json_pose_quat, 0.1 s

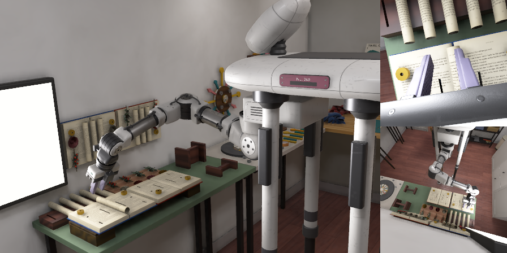R 749 321 137, 50 0 -86, 0 -100 0, 31. Base. Camera -456 1153 723, 64 -73 -25, -76 -65 -5
{"arm": {"position": [0.749, 0.321, 0.137], "rotation": [0.000, -0.965, 0.002, -0.261], "gripper": 0.031}, "base": [0.000, 0.000, 0.000]}

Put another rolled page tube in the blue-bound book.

{"arm": {"position": [0.804, 0.355, 0.134], "rotation": [0.001, -0.965, 0.002, -0.262], "gripper": 0.034}}
